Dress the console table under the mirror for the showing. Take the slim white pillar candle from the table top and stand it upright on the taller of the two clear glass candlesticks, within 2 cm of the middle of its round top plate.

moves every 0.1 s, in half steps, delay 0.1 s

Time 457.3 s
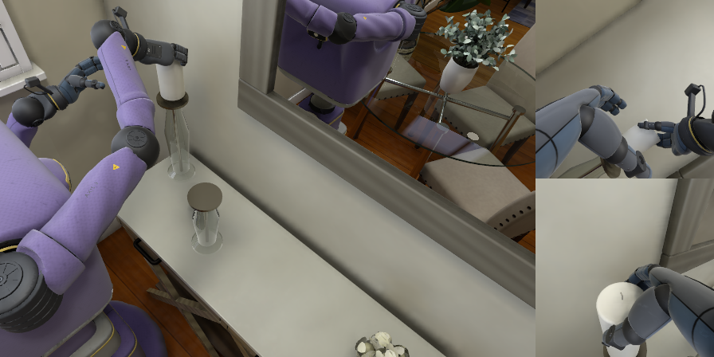C551 R444650469501577564600499500065t517502606i526582606m507582606e443641373 L404654451598482510510500400082t517511604i526408607m507408607e318721420

R502502494e504496498
R502502494e504496498
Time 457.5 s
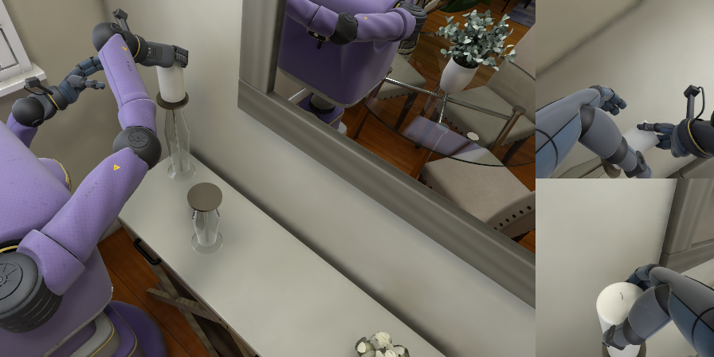C551 R444651469501577564600499500065t517502606i526582606m507582606e444640372 L404654451598482510510500400082t517511604i526408607m507408607e318721420

R501502493e505492496
R499502494e503490500
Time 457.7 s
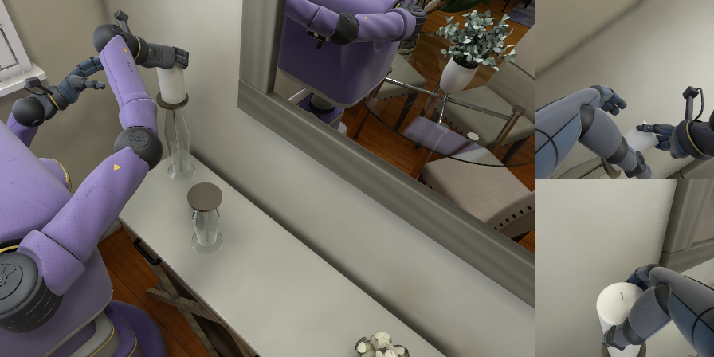C551 R444652469501577564600499500065t516502606i526582606m507582606e444640372 L404653451598482510510500400082t517511604i526408607m507408607e318721420

R499500494e499494502
R501504496e502494501
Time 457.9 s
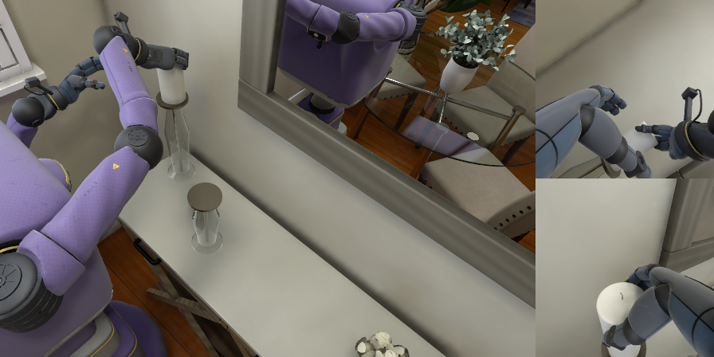C551 R444653469501577564600499500065t517502606i526582606m507582606e445639372 L404653451598482510510500400082t517511604i526408607m507408607e318722420

R500496497e495502504 L500498497
Re495506504
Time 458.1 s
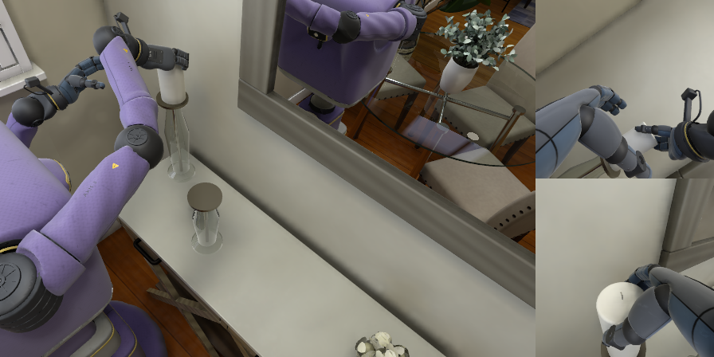C551 R444653469501577564600499500065t517502606i526582606m507582606e445639372 L404654451598482510510500400082t517511604i526408607m507408607e318722420

hold
hold
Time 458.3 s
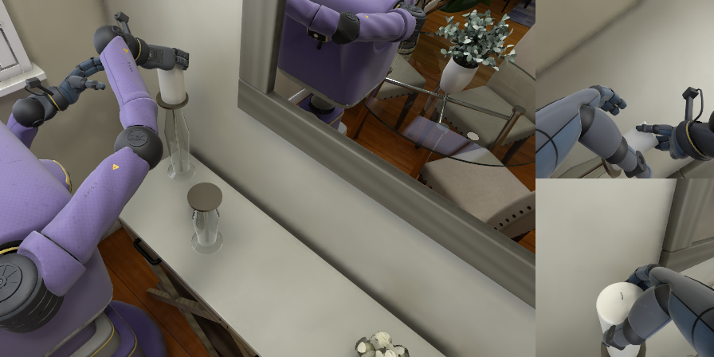C551 R444653469501577564600499500065t517502606i526582606m507582606e444639372 L404654451598482510510500400082t517511604i526408607m507408607e318722420

hold
hold
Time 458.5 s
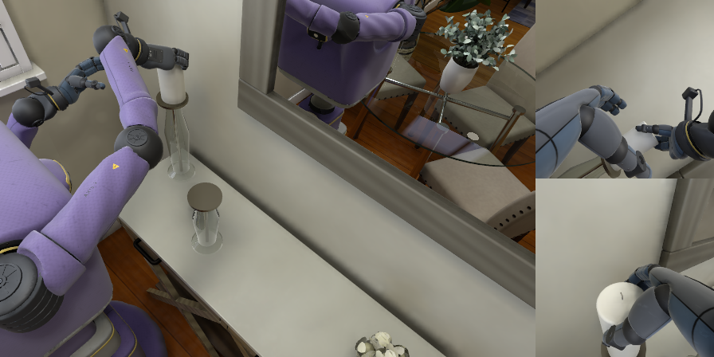C551 R444653469501577564600499500067t517500606i526583606m507583606e445639372 L404654451598482510510500400082t517511604i526408607m507408607e318722420

Rt500518500i500485500m500492500
Rt500504500i500497500m500498500
Rt500498500i500502500m500502500
Rt500497500i500504500m500504500
Rt500493500i500506500m500506500
Rt500491499i500506500m500508500
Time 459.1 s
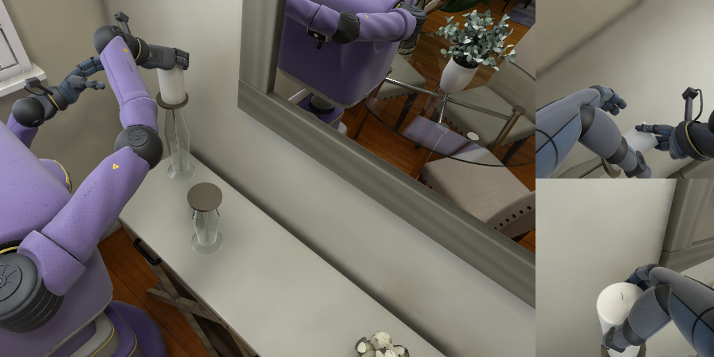C551 R444652469501577564600499500074t517497606i526586607m507586607e445639372 L404654451598482510510500400082t517511604i526408607m507408607e318722420

Rt500494499i500504500m500504500
R501500496
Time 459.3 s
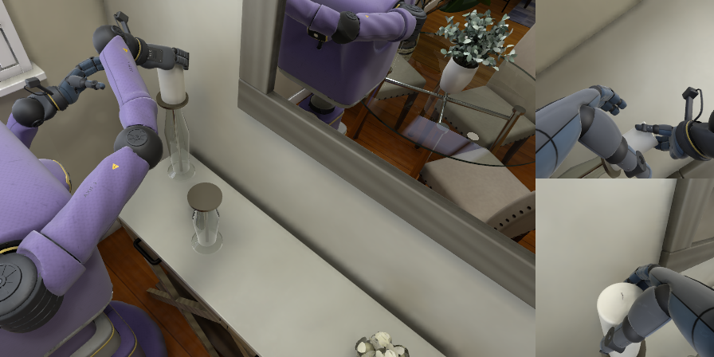C551 R444652469501577564600499500082t517492605i526590607m507590607e444639372 L404654451598482510510500400082t517511604i526408607m507408607e318722420

R501498493
R500490487
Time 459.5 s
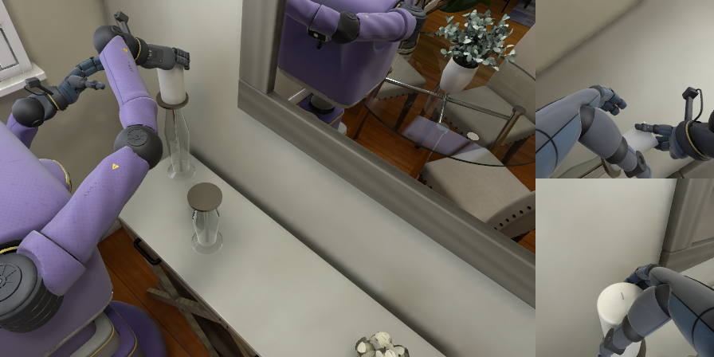C551 R444653469501577564600499500083t517491605i526590607m507590607e445639372 L404654451598482510510500400082t517511604i526408607m507408607e318722420

R500484477e515486491
R500478464e526472482
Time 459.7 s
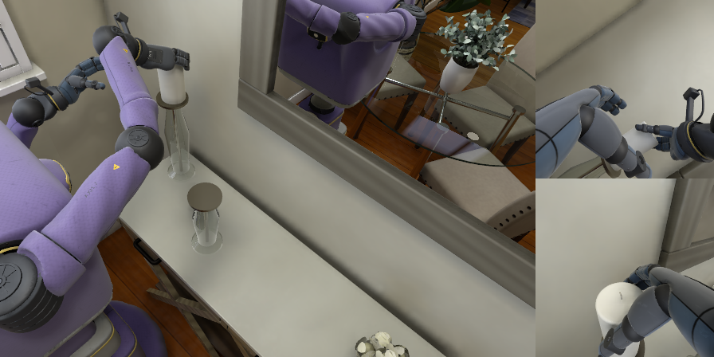C551 R444651467501577564600499500083t517491605i526590607m507590607e447638371 L404654451598482510510500400082t517511604i526408607m507408607e318722420

R501472453e535464471 Le502500501
R504468440e541468466
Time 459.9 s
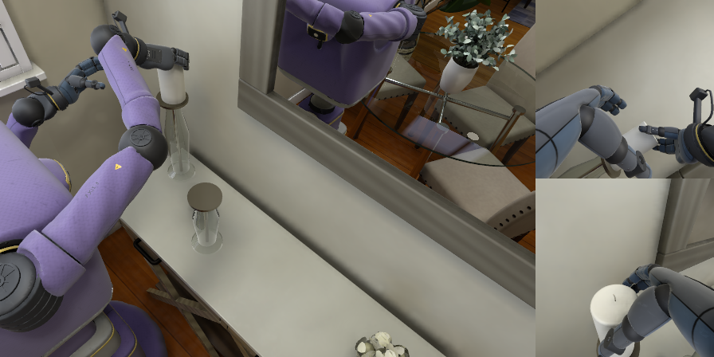C551 R444649464501577564600499500083t517491605i526590607m507590607e451633367 L404654451598482510510500400082t517511604i526408607m507408607e318721419

R511468430e547478463
R521466428499500502500e550480455
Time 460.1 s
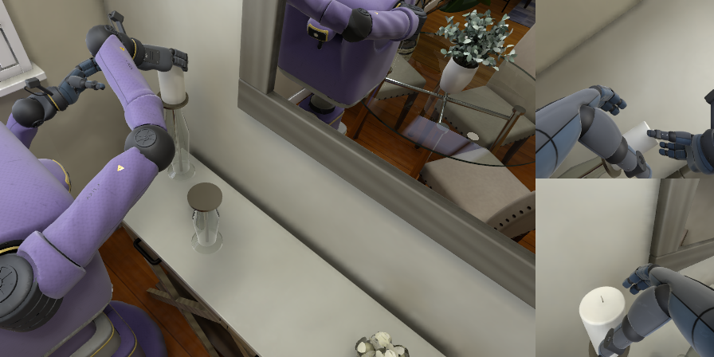C551 R445645455501577564600499500083t517491605i526590607m507590607e456631363 L404654451598482510510500400082t517511604i526408607m507408607e318722420

R528470428
R532474439
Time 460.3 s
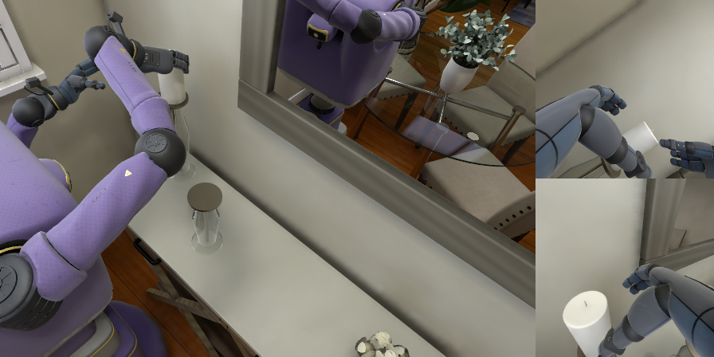C551 R448642449501577564600499500083t517491605i526590607m507590607e462629357 L404654451598482510510500400082t517511604i526408607m507408607e318722420

R533480455
R529486469
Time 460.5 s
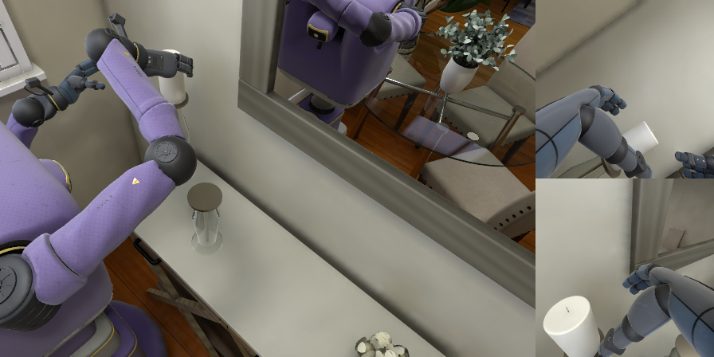C551 R452640442501577564600500500083t517491605i526590607m507590607e466629353 L404654451598482510510500400082t517511604i526408607m507408607e318722420

R520490480
hold
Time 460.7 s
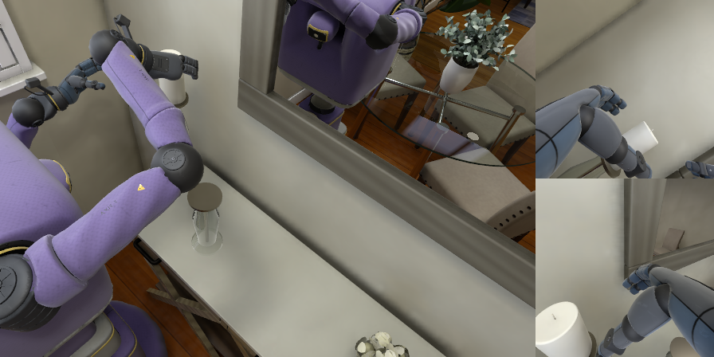C551 R454639440501577564600500500083t517491605i526590607m507590607e468629351 L404654451598482510510500400082t517511604i526408607m507408607e318722420

R501496496
hold
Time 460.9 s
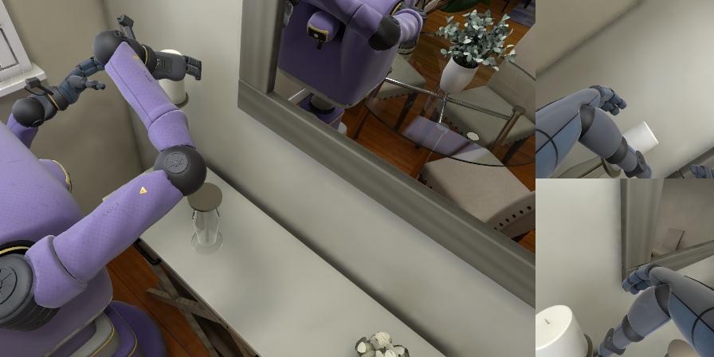C551 R455639440501577563600500500083t517491605i526590607m507590607e468629351 L404654451598482510510500400082t517511604i526408607m507408607e318722420

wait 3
R497498500
hold
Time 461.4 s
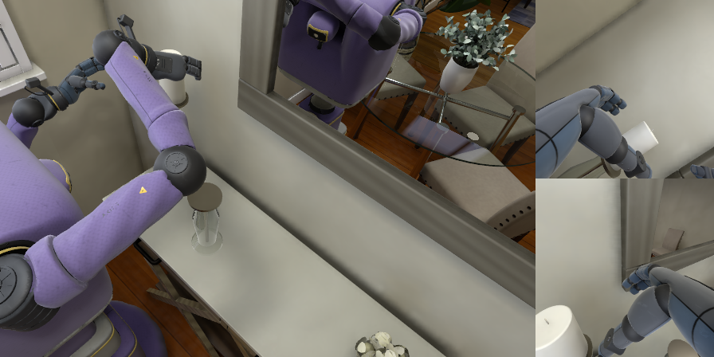C551 R455639440501577563600500500083t517491605i526590607m507590607e468629351 L404654451598482510510500400082t517511604i526408607m507408607e318722420

R497498498
hold
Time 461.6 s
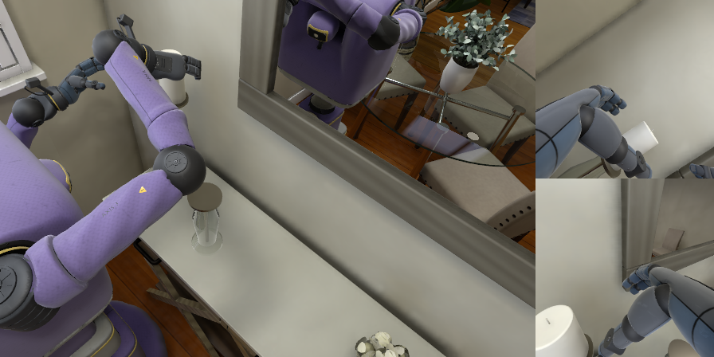C551 R455639440501577563600500500083t517491605i526590607m507590607e468629351 L404654451598482510510500400082t517511604i526408607m507408607e318722420

hold
hold
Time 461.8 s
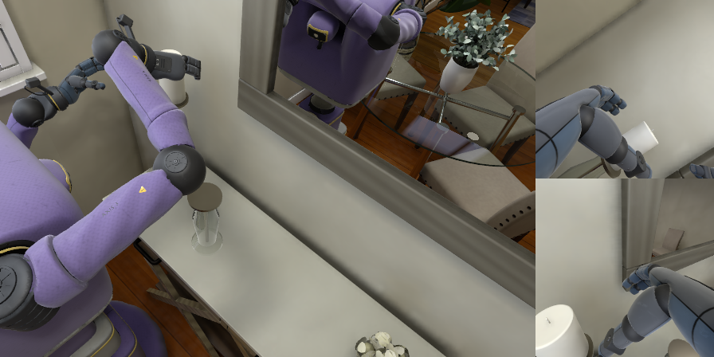C551 R455639440501577563600500500083t517491605i526590607m507590607e468629351 L404654451598482510510500400082t517511604i526408607m507408607e318722420

hold
hold
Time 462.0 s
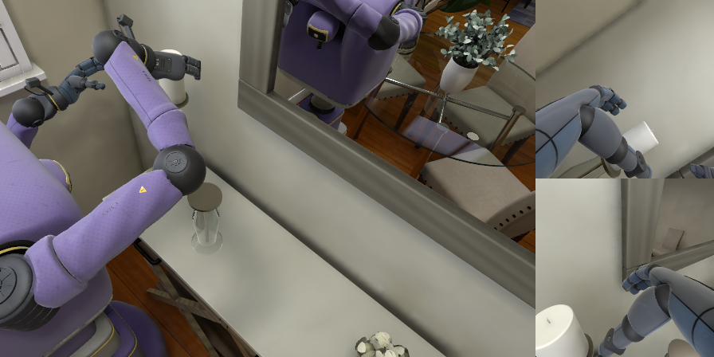C551 R455639440501577563600500500083t517491605i526590607m507590607e468629351 L404654451598482510510500400082t517511604i526408607m507408607e318722420

hold
hold
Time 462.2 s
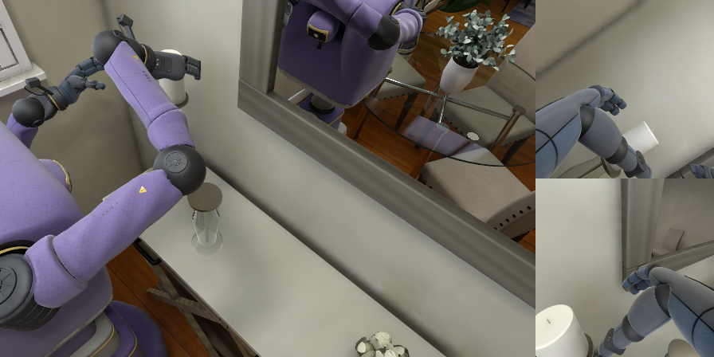C551 R455639440501577563600500500083t517491605i526590607m507590607e468629351 L404654451598482510510500400082t517511604i526408607m507408607e318722420

hold
hold
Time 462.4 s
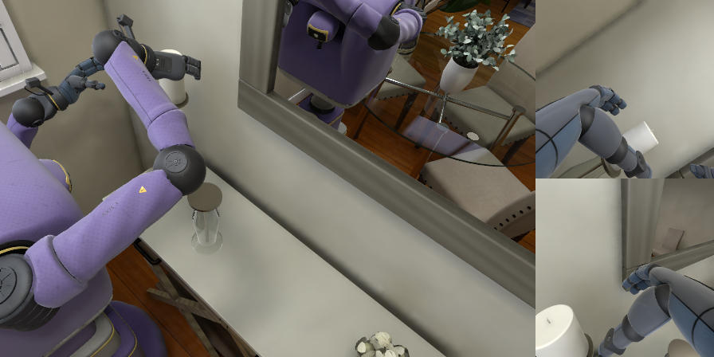C551 R455639440501577563600500500083t517491605i526590607m507590607e468629351 L404654451598482510510500400082t517511604i526408607m507408607e318722420

done
